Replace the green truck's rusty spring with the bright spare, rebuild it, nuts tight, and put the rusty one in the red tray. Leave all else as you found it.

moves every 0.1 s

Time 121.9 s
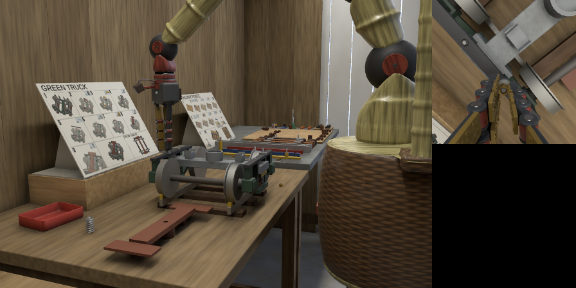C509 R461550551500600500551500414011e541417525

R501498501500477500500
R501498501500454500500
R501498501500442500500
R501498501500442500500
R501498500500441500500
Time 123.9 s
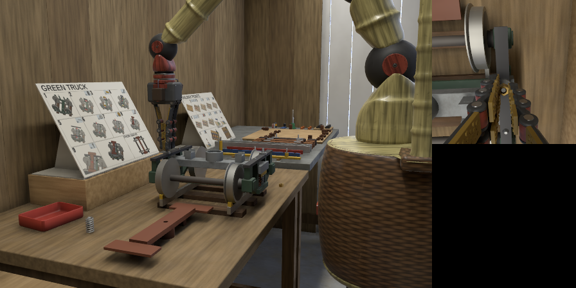C509 R461550551500600500404500528010e541417525

R502498500500441500500
R502497500500441500500
R502497500500442500500
R501497500500445500500
R501496501499464500500
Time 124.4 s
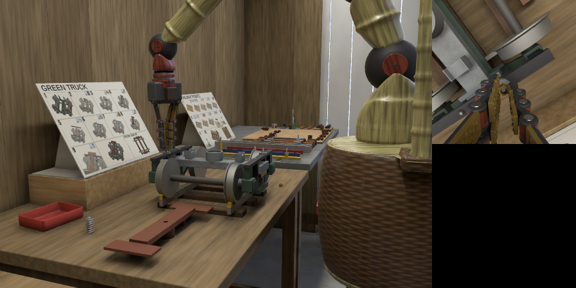C509 R461549551500600500424500435010e541416525

R501494501499485500500
R502494501
hold
hold
hold
hold
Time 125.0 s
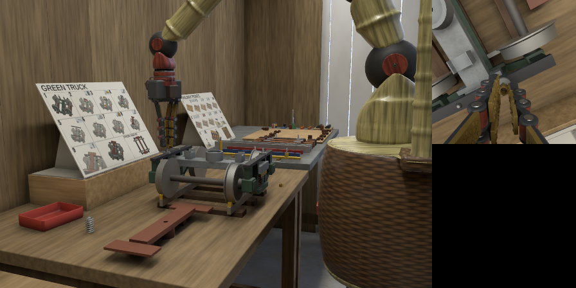C509 R461548551500600499427500431010e542416525

R499490499500504500500
R496483496500509500500
R488481491500522500500
R482488485500534500500
R476496481500543500500
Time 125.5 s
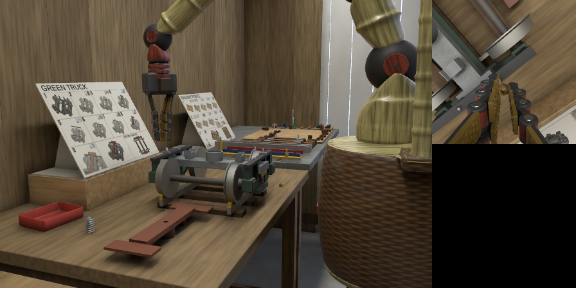C509 R456543548500600500411500454010e541415523

R474503479500547500500
R474510479500548500500
R474515480500547501500
R476523481500546501500
R477531482500544501500
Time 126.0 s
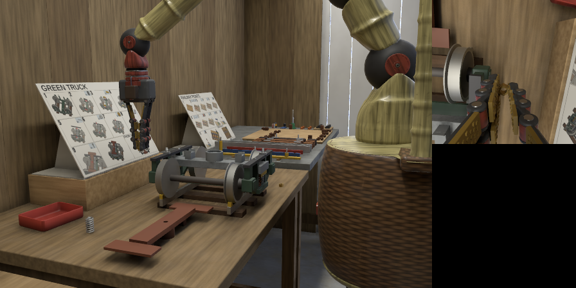C509 R442549537501600500406501533010e530424519

R479541484500539501500
R482549486500534501500
R487557489500526501500
R492559493500518501500
R497552497500509501500
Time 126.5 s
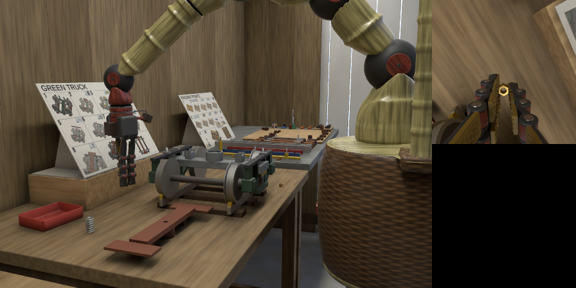C509 R433575530501600500436501577010e517442518

R500539499
R501524500
R503515500
R502506501500500501500
hold
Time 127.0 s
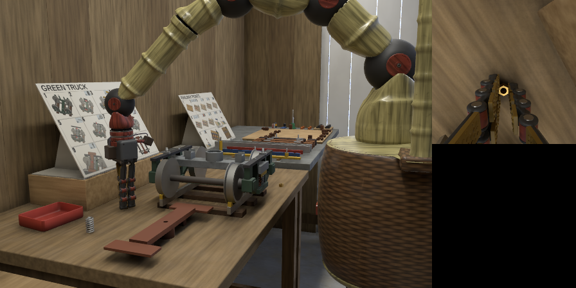C509 R433588530500600500438500579010e513450518

hold
R502499501500500500514
R502499501500500500513
hold
hold
hold
